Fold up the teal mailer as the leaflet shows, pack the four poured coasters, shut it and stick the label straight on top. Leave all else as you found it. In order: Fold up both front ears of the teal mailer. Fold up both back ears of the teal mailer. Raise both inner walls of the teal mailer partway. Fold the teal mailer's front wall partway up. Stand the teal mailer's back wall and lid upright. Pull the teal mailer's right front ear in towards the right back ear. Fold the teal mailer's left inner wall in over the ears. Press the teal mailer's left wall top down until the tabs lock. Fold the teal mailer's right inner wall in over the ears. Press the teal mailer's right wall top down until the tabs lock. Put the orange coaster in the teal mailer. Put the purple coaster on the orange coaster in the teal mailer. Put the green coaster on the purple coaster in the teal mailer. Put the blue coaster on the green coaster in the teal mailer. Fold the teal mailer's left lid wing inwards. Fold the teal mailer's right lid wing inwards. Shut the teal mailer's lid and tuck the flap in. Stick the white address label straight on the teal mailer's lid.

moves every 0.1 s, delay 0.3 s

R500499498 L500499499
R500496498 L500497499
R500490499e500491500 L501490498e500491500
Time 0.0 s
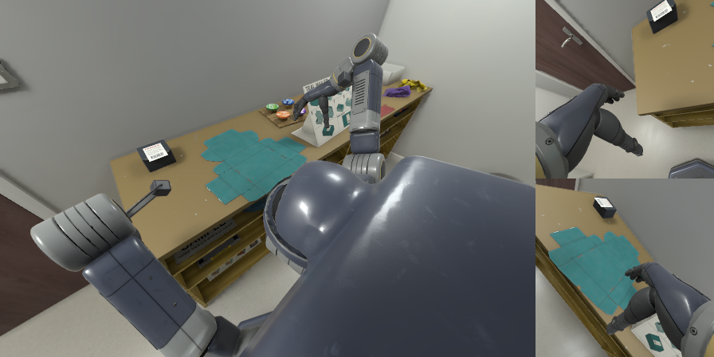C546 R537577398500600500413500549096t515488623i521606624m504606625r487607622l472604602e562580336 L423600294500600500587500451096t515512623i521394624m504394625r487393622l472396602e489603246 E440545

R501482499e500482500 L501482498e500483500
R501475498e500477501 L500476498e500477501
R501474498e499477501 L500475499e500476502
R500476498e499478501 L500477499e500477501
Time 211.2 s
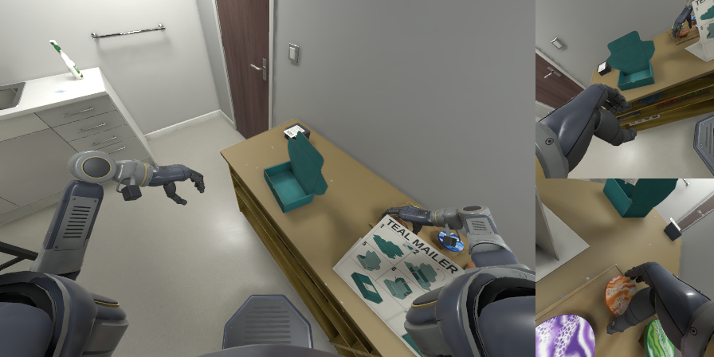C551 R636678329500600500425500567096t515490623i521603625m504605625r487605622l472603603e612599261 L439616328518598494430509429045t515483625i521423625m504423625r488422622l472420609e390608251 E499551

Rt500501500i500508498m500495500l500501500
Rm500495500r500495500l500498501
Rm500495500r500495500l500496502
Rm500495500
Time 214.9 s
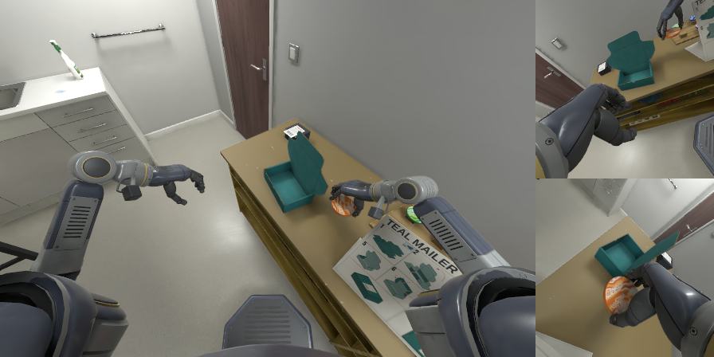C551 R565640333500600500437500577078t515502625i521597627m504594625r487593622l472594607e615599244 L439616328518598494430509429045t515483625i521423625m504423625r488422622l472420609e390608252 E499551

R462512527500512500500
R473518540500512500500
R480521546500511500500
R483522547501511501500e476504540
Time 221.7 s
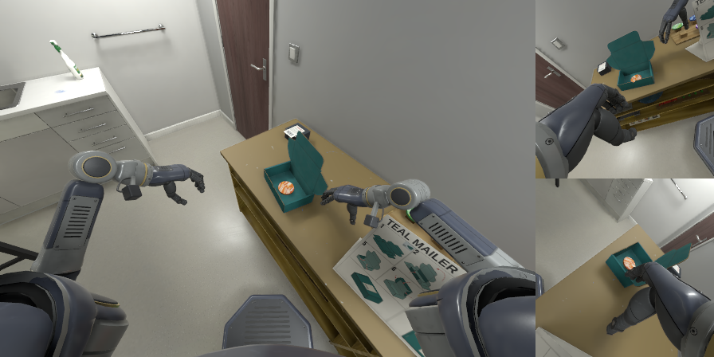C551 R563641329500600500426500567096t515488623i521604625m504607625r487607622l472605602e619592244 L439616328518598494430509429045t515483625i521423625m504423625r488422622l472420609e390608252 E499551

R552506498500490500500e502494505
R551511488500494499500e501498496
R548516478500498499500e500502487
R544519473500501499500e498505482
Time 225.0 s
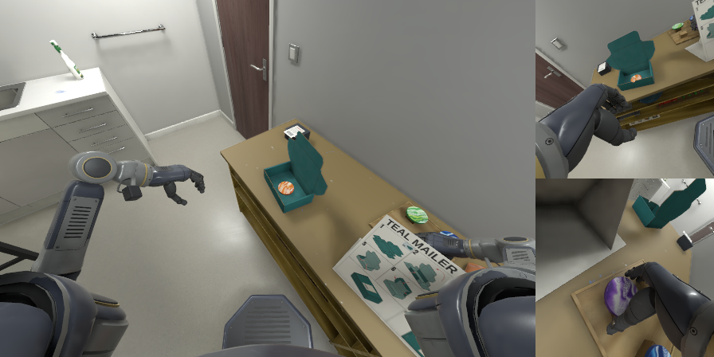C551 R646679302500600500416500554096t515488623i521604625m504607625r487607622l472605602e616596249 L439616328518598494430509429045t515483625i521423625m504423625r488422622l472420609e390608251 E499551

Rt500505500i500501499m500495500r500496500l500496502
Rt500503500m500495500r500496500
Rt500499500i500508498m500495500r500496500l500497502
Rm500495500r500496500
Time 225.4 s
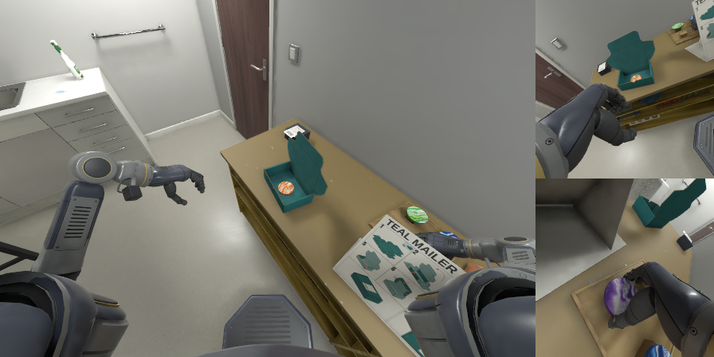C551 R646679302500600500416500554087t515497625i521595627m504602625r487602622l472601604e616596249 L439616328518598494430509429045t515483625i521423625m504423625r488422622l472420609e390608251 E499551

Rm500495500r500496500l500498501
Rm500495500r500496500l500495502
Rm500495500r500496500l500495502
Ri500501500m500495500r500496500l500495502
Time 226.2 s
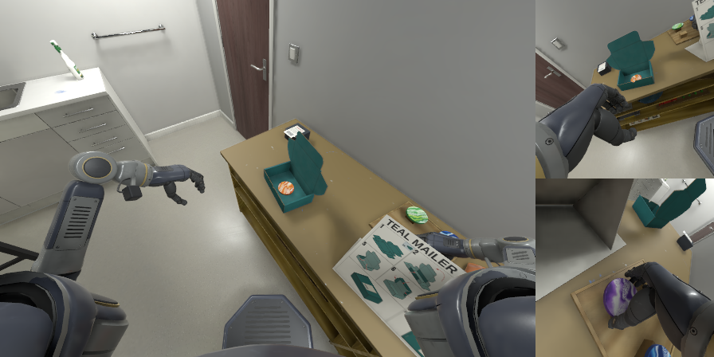C551 R646679302500600500416500554086t515496624i521603625m504590625r488591622l472589609e616596249 L439616328518598494430509429045t515483625i521423625m504423625r488422622l472420609e390608251 E499551

Rt500518501i500495501m500495499
Ri500497501m501491499r500499500l500501500
Rt500513501i500496501m501489500
Rm501488500
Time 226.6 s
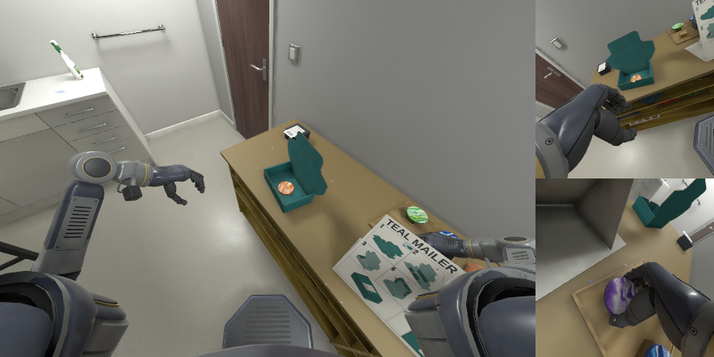C551 R646679302500600500416500554079t515501625i521596627m504593625r487592622l473592608e616596249 L439616328518598494430509429045t515483625i521423625m504423625r488423622l472420609e390608251 E499551

hold
hold
R500489499
R499478499
R495466503e508488479
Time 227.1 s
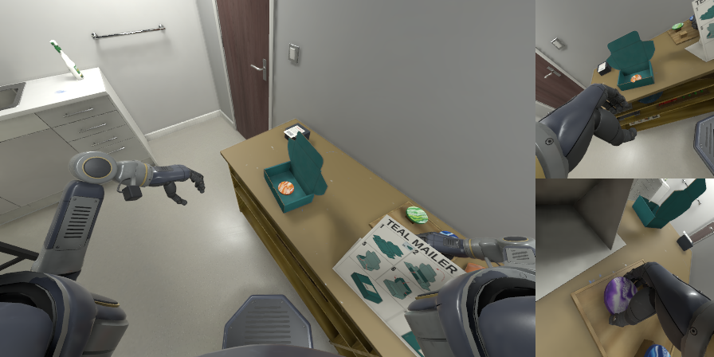C551 R646679302500600500416500554078t516501625i521595627m504593626r488592622l473593608e616596249 L439616328518598494430509429045t515483625i521423625m504423625r488423622l472420609e390608251 E499551

R489460509t499515500i500498500m500490499e508486480
R479463521500499500500e505489489
R470471531e503494500
R465477537e502496506
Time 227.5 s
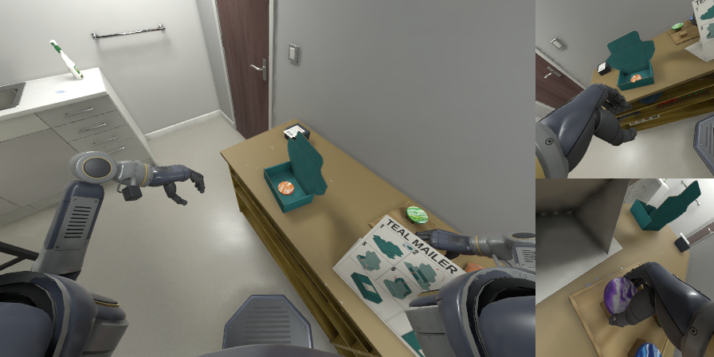C551 R646670302500600500416500554078t516501625i521595627m504592626r488592622l473593608e618593243 L439616328518598494430509429045t515483625i521423625m504423625r488422622l472420609e390608251 E499551

R465477538e503496511
R465477537500499500500e503495515
R465477537e502494519
R464477536e502493521
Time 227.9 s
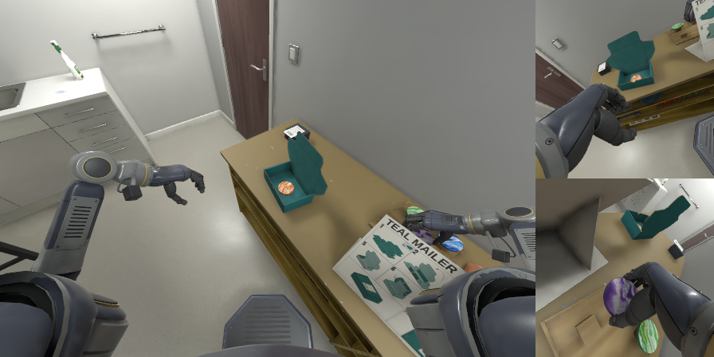C551 R633656317500600500415500553078t515500625i521594627m503592625r488592622l473593608e620589242 L439616328518598494430509429045t515483625i521423625m504423625r488422622l472420609e390608252 E499551

R462478534501501500500e501494519
R456482525501505501500e500498509
R451486516501509500500e500500498
R448491503500513500500e500503488
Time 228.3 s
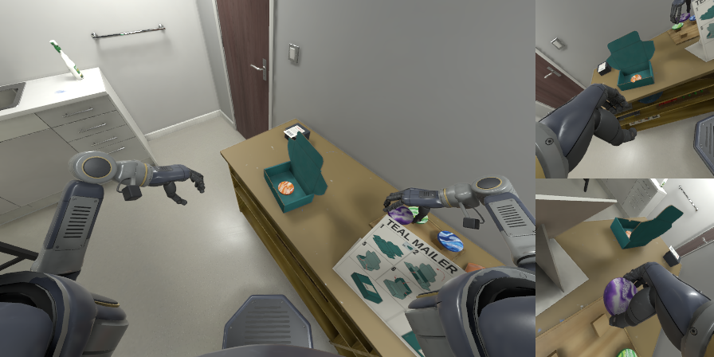C551 R619647331500600500415501553078t515500625i521594627m503592625r488592622l473593608e621587248 L439616328518598494430509429045t515483625i521423625m504423625r488422622l472420609e390608251 E499551

R446495493500516500500e500504482
R445497489500518500500e499504482
R444497489501519501500e499501488
R444497489501519501500
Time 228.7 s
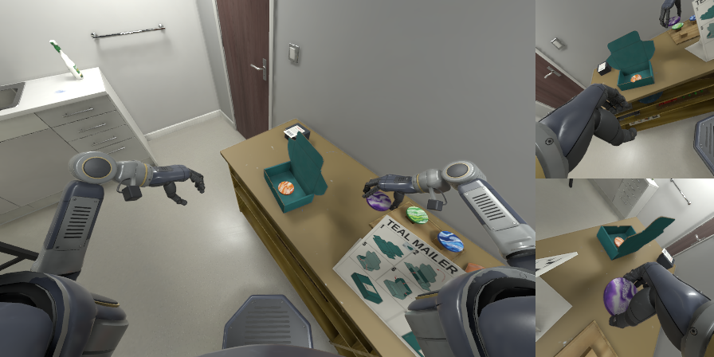C551 R596641338501600500424501565078t515500625i521594627m503592625r488592622l473593608e621587246 L439616328518598494430509429045t515483625i521423625m504423625r488423622l472420609e390608251 E499551

R443498489500518501500
R443498489500518501500
R444498490500518501500
R447501499500518501500t501516501i499499500m501491500
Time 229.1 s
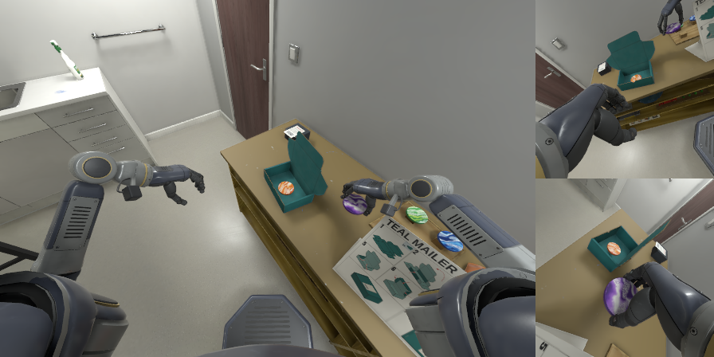C551 R575641335501600500442500581078t515500625i521594627m503592625r488592622l473593608e621587243 L439616328518598494430509429045t515483625i521423625m504423625r488422622l472420609e390608252 E499551

R451506511500517500500
R461512526500512500500
R472517539501508500500
R480520546501505500500e475508543
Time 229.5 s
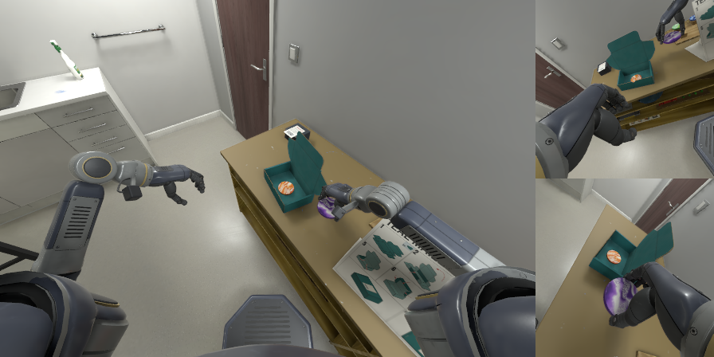C551 R551641332499600500465500594078t515500625i521594627m503591625r488592622l473593608e615597252 L439616328518598494430509429045t515483625i521423625m504423625r488422622l472420609e390608252 E499551

R483521548500504500500e477501542
R484520549501503500500e475499540
R484520548501503500500e473497538
R485520549501503500500e471495537
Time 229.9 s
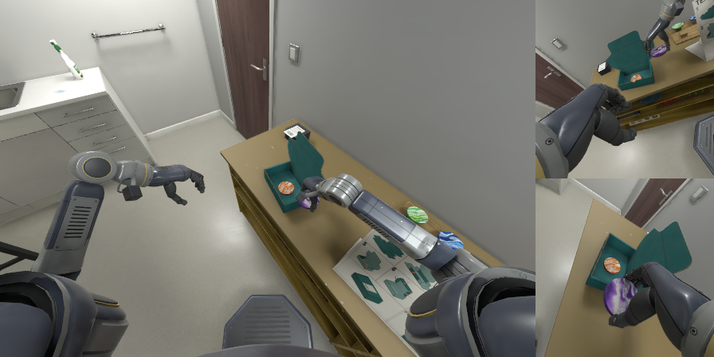C551 R537648347500600500478500598078t515500625i520594627m504591626r488592622l473593608e603606271 L440616328518598494430509429045t515483625i521423625m504423625r488422622l472420609e390608251 E499551

R485520550501504500500e468493536
R485519550502504500500e464491535
R486517546502503500500e463489531
R492510529
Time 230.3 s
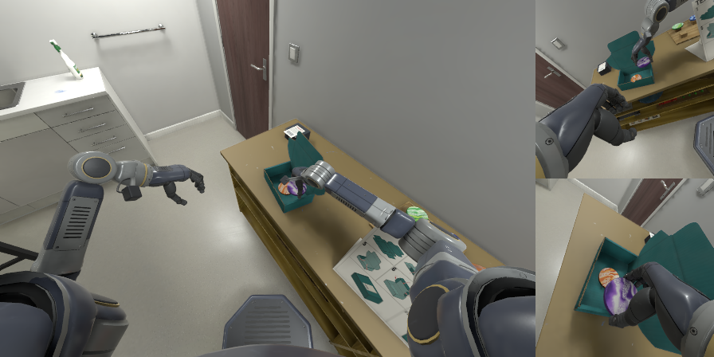C551 R528658370500600499483501599078t515500625i520594627m504591626r488592622l473593608e588604292 L439616328518598494430509429045t515483625i521423625m504423625r488423622l472420609e390608251 E499551

hold
hold
hold
hold
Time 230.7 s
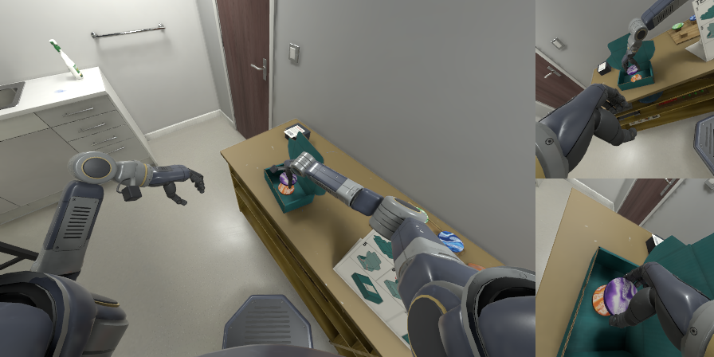C551 R522665385500600499487501599078t515500625i520594627m504591626r488592622l473593608e578601300 L440616327518598494430509429045t515483625i521423625m504423625r488422622l472420609e391608251 E499551

hold
R502499501
hold
hold
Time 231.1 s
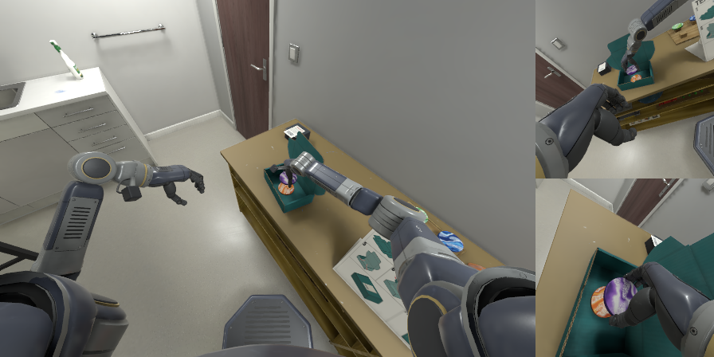C551 R523665386500600500487500599078t515500625i520594627m504591626r488592622l473593608e578601300 L439616328518598494430509429045t515483625i521423625m504423625r488422622l472420609e390608251 E499551

R501499499
hold
hold
R501515498
R501530498500501500500
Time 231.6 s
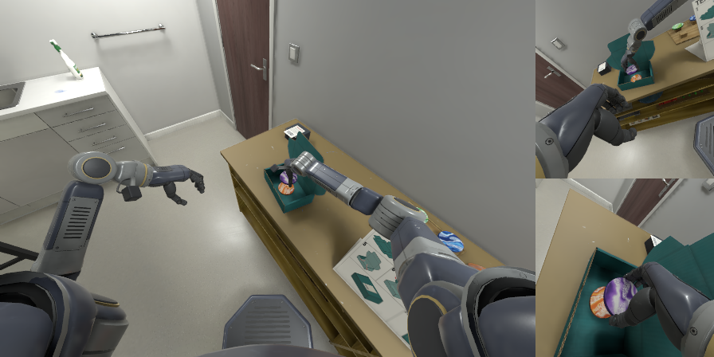C551 R523665386500600500487500599078t515500625i520594627m504591626r488592622l473593608e578601300 L439616328518598494430509429045t515483625i521423625m504423625r488423622l472420609e390608251 E499551

R501537498
R500535499
R500527498t499516501
R501516498t499512501m501494499
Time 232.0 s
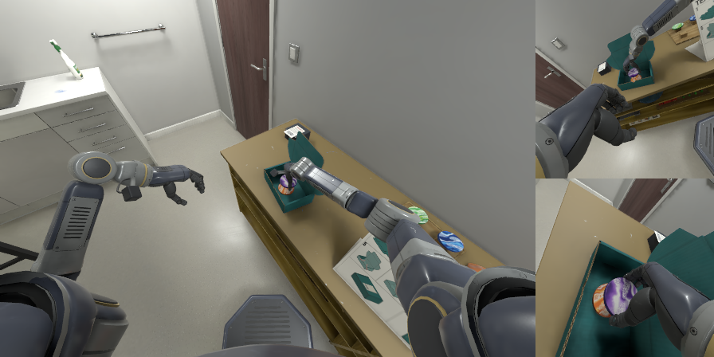C551 R523673386500600500488500599078t515500625i520594627m504591626r488592622l473593608e576603299 L439616328518598494430509429045t515483625i521423625m504423625r488422622l472420609e390608251 E499551

R501506499t500504500i500500501m500498500
R501501499t500499500i500501500m500501500r500501500l500501500
Rt500498500i500502499m500502500r500503500l500502499
Rt500496500m500503500r500504500l500503499
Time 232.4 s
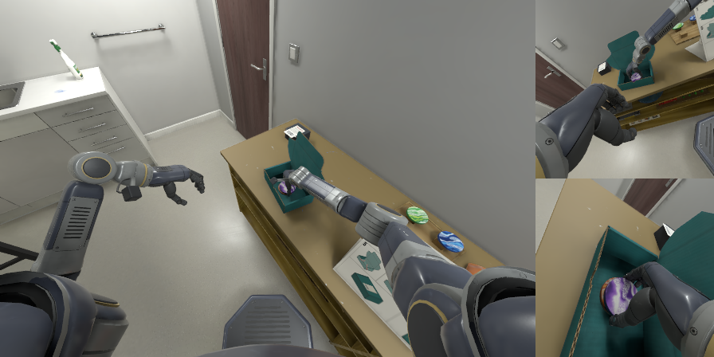C551 R524684386500600500488500599078t515500625i520594627m504592626r488592622l473593608e571607298 L440616328518598494430509429045t515483625i521423625m504423625r488423622l472420609e391608251 E499551

Rt500496500m500504500r500505500l500505498
Rt500491498i500507498m500512500r500513500l499512494
Ri501512497
Ri501512497
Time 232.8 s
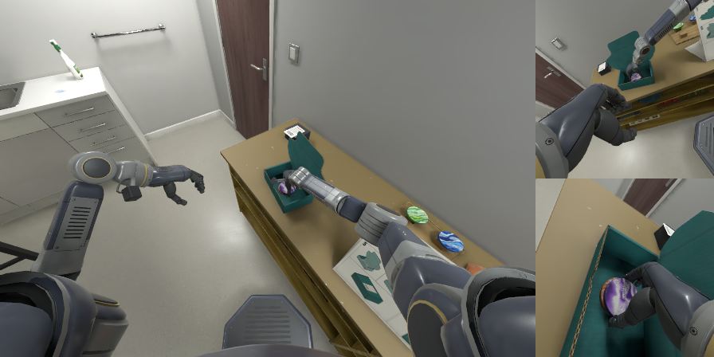C551 R523684386500600500488500599083t515496625i520594628m504595626r487595622l473594607e570607298 L439616328518598494430509429045t515483625i521423625m504423625r488422622l472420609e391608251 E499551

hold
hold
hold
hold
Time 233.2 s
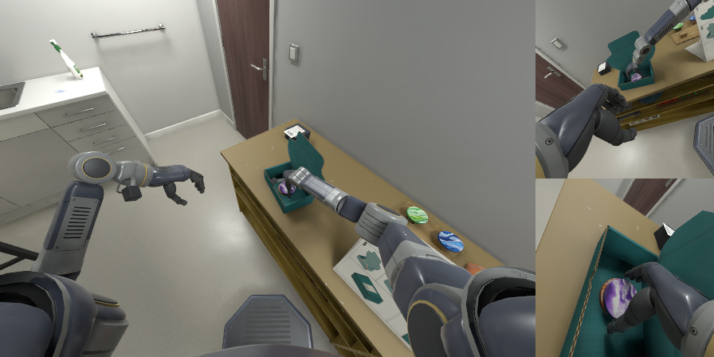C551 R524684386500600500488500599096t515489623i521604625m504606626r487607622l472604603e570607298 L439616328518598494430509429045t515483625i521423625m504423625r488422622l472420609e391608251 E499551

hold
hold
hold
hold
hold
R499499498
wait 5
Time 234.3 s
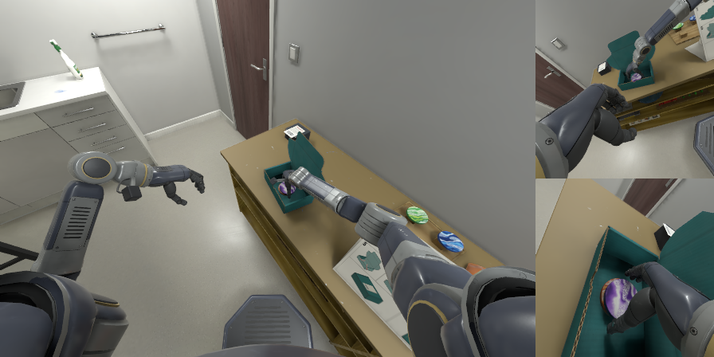C551 R523684386500600500488500599096t515488623i521605624m504606626r487607622l472604603e570607298 L439616328518598494430509429045t515483625i521423625m504423625r488422622l472420609e391608251 E499551

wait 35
R501496499
R501480499e510493503
R501462498e517489503
R501455495e519489501
R501456489e519491498
R503466472499501500500e523500488
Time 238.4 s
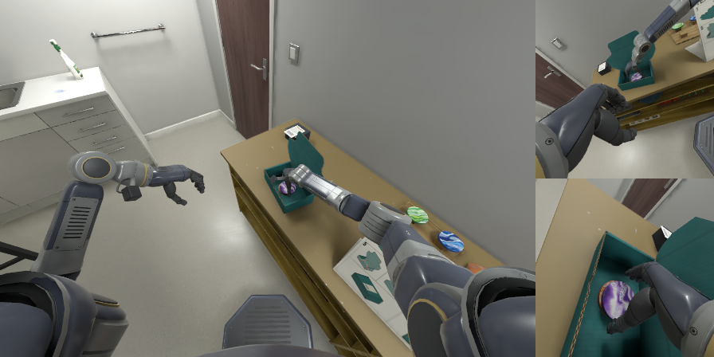C551 R523678386500600501488499599096t515488623i521605624m504606626r487607622l472604603e572605299 L439616328518598494430509429045t515483625i521423625m504423625r488423622l472420609e391608251 E499551

R505476456499503500500e525509478
R505483447500503500500e524514471
R505486445500503500500e520514469
R505487445499504500500e516514469
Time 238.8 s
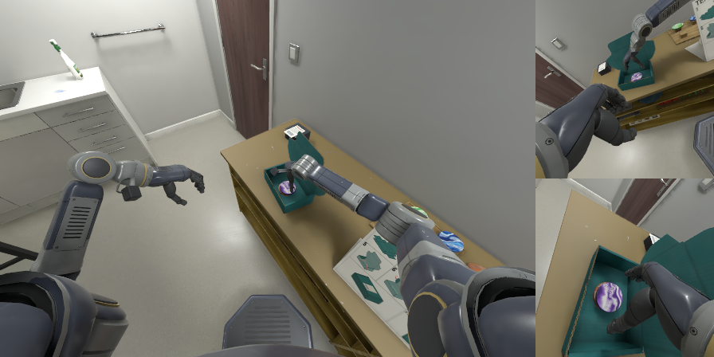C551 R524661377500600500489500599096t515488623i521605624m504606626r487607622l472604603e582603296 L440616327518598494430509429045t515483625i521423625m504423625r488423622l472420609e391608251 E499551

R505487445499504500500e514513469
R504487445499503500500e512512469
R504487445499503500500e510510470
R506487445499503500500e510507470
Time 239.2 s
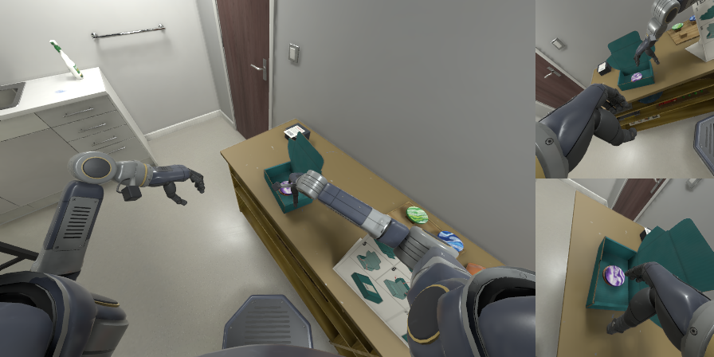C551 R526655355500600501495499600096t515488623i521605624m504606626r487607622l472604603e591609283 L439616328518598494430509429045t515483625i521423625m504423625r488422622l472420609e390608251 E499551

R511486448499503500500e513503470
R526487462499503500500e520493469
R541489480499503500500e528484467
R550493498e529477468
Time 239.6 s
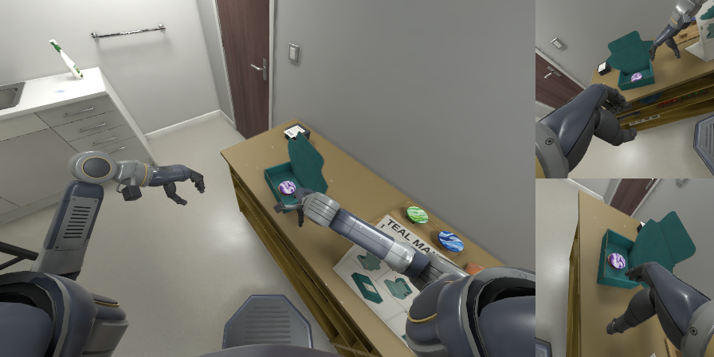C551 R529647329499600501500499600096t515488623i521605624m504606626r487607622l472604603e598614265 L439616328518598494430509429045t515483625i521423625m504423625r488422622l472420609e390608251 E499551

R553495510499501500500e525476472
R554495516499502500500e521476478
R553495517e518477481
R552495517500501499500e516477484
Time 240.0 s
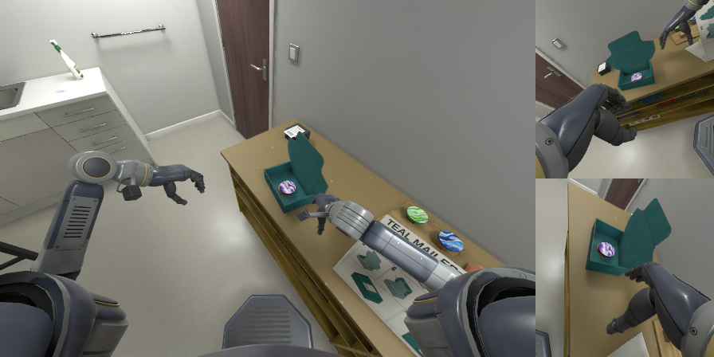C551 R546644326499600501503499600096t515488623i521605624m504606626r487607622l472604603e608608254 L439616328518598494430509429045t515483625i521423625m504423625r488423622l472420609e390608252 E499551

R552495516e513478486
R553495516500502500500e511480489
R553495516e510481493
R553495517e509482496
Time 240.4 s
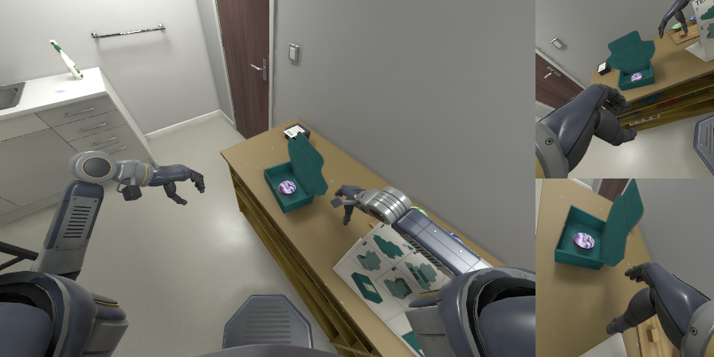C551 R569642333500600500505500600096t515488623i521605624m504606626r487607622l472604603e616598245 L439616328518598494430509429045t515483625i521423625m504423625r488423622l472420609e390608251 E499551

R552495517501501500500e507483500
R552495517501502500500e506485503
R552495516
R552494516500502500500
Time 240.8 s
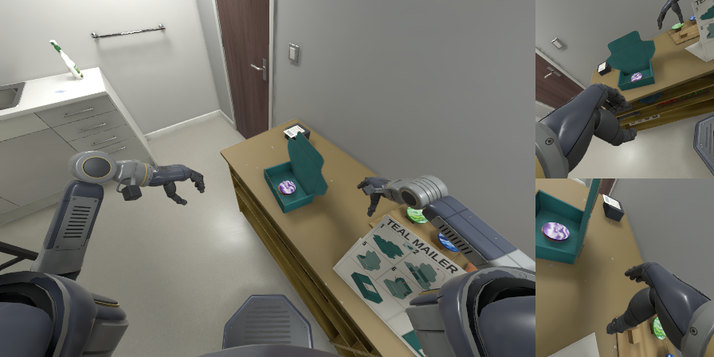C551 R592640341500600500506500600096t515488623i521605624m504606626r487607622l472604603e620589242 L439616328518598494430509429045t515483625i521423625m504423625r488422622l472420609e390608252 E499551

R552495516500502499500
R551499514500505499500e501495514
R550503510501510500500e501496513
R542508505501515500500
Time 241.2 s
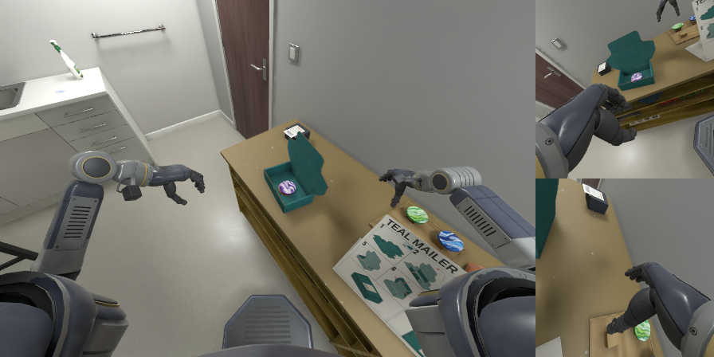C551 R615638349499600500509500600096t515488623i521605624m504606626r487607622l472604603e622583244 L439616328518598494430509429045t515483625i521423625m504423625r488423622l472420609e390608252 E499551

R533512499500518499500
R525514496500519499500
R520515494500519499500
R517515494500519499500
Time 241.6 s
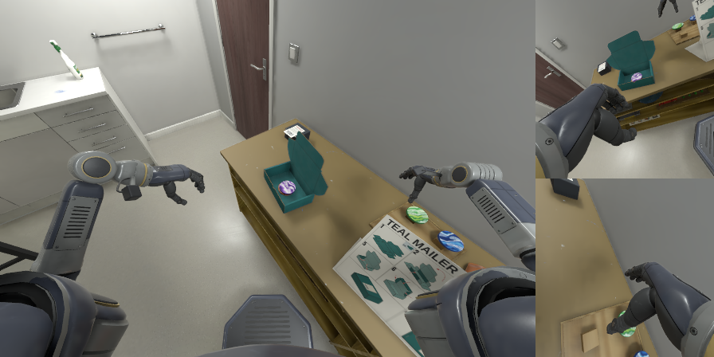C551 R635640353499600500526500597096t515488623i521605624m504606626r487607622l472604603e622582249 L439616328518598494430509429045t515483625i521423625m504423625r488422622l472420609e390608251 E499551

R517515494500519500500e497505504
R516515494500519500500e497505506
R516515493500519499500e497506508
R516515493500519499500
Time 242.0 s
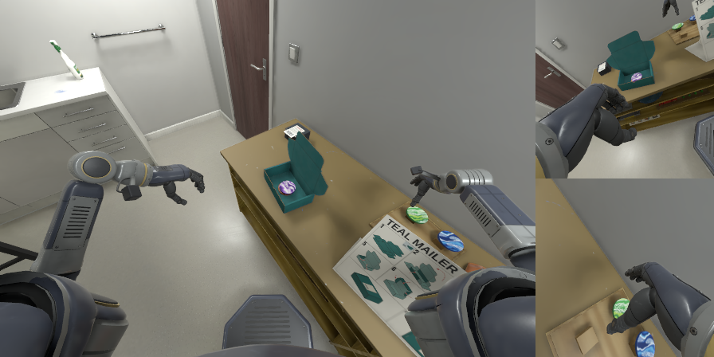C551 R644647351500600500552500585096t515488623i521605624m504606626r487607622l472604603e621585250 L439616328518598494430509429045t515483625i521423625m504423625r488422622l472420609e390608251 E499551

R516515493500519500500
R516515494501519500500
R517515494501519500500
R517515493500519500500
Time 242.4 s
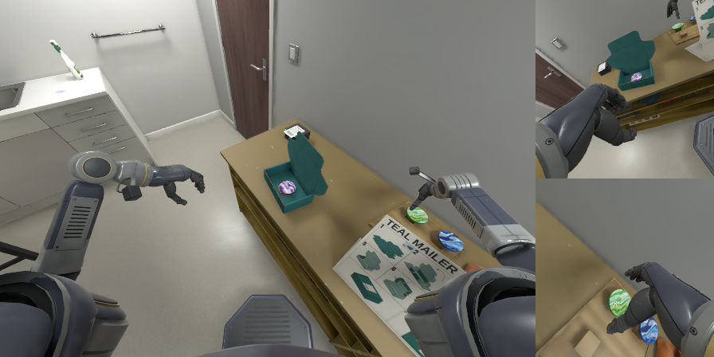C551 R652655348500600500577501564096t515488623i521605624m504606626r487607622l472604603e619588254 L439616328518598494430509429045t515483625i521423625m504423625r488422622l472420609e390608251 E499551

R516515493499519499500
R516515493500519499500e495502521
R515513494500518500500
R510507496500511500500
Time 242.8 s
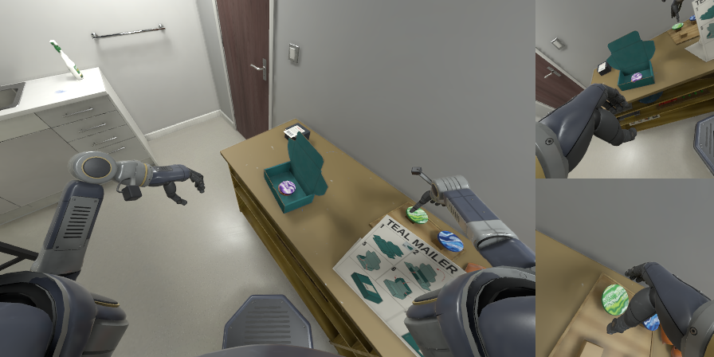C551 R659662346499600500590501543096t515488623i521605624m504606626r487607622l472604603e617591258 L439616328518598494430509429045t515483625i521423625m504423625r488422622l472420609e390608251 E499551

R502502498500504499500
hold
hold
hold
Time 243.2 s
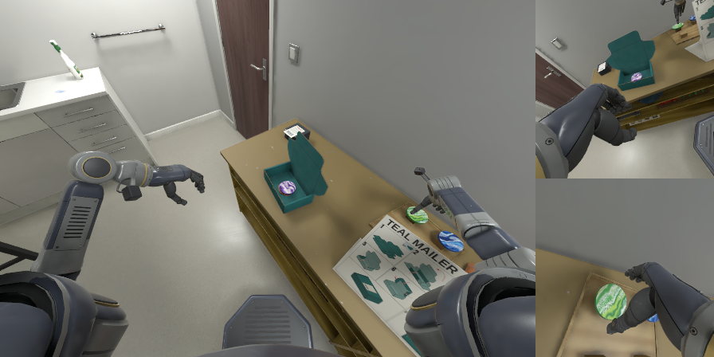C551 R664666344500600500597500523096t515488623i521605624m504606626r487607622l472604603e615592265 L439616328518598494430509429045t515483625i521423625m504423625r488423622l472420609e390608251 E499551

hold
hold
R499499500
hold
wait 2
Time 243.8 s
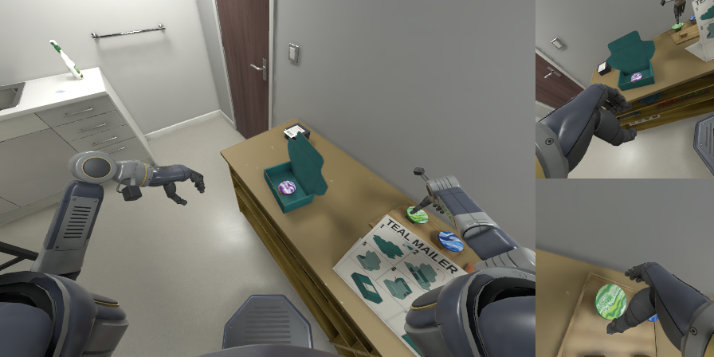C551 R664666344500600500597500523096t515488623i521605624m504606626r487607622l472604603e615592265 L439616328518598494430509429045t515483625i521423625m504423625r488423622l472420609e390608251 E499551

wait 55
R499509498
R499518498
R498521499
R498518499
R499515498
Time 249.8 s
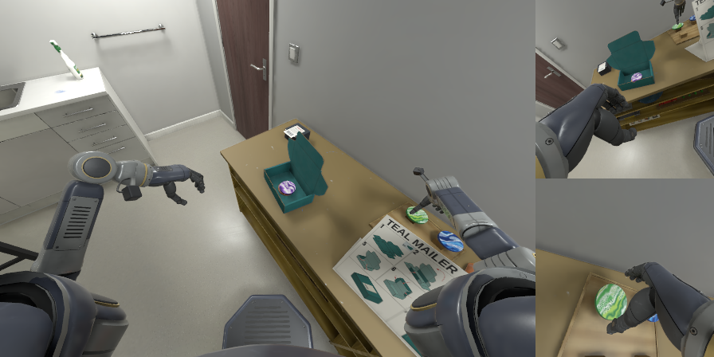C551 R664668344500600500597500523096t515488623i521605624m504606626r487607622l472604603e615593266 L439616328518598494430509429045t515483625i521423625m504423625r488422622l472420609e390608251 E499551

R499512499
R499506499
hold
hold
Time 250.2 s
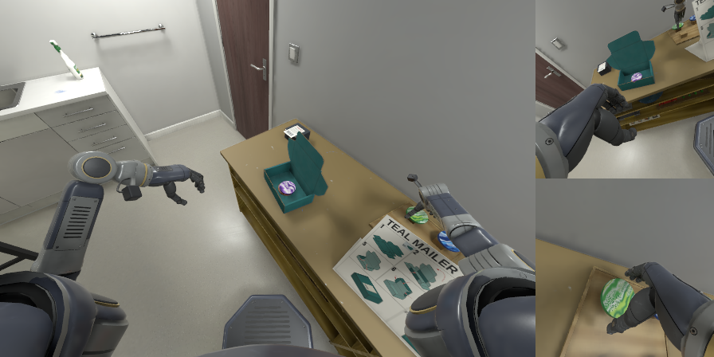C551 R664676344500600500597500523096t515488623i521605624m504606626r487607622l472604603e612596268 L439616328518598494430509429045t515483625i521423625m504423625r488423622l472420609e390608251 E499551

Rt500510502i500494501m500496500r500496500l500497502
Rt500511502i500493501r500495500l500496502
Ri500493500l500496502
Rt500505500i500495500m500496500r500495500l500496502
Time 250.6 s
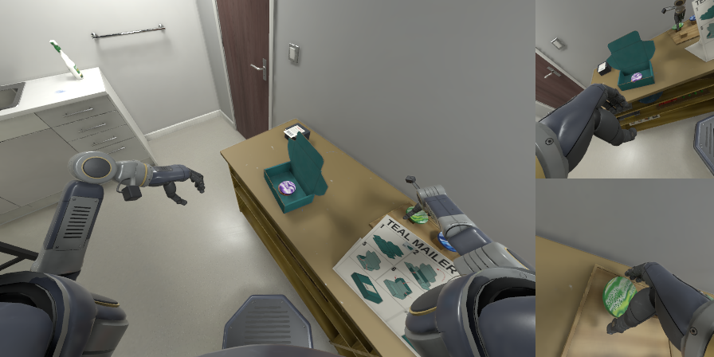C551 R664678344500600500597500523096t515488623i521605624m504606626r487607622l472604603e611597269 L439616328518598494430509429045t515483625i521423625m504423625r488422622l472420609e390608251 E499551

Rt500504500i500495500m500496500r500495500l500495502
Ri500494500r500495500l500495502
Rt500505500i500498500m500496500r500495500l500495502
Rt499500500i500501500m500496500r500495500l499494501
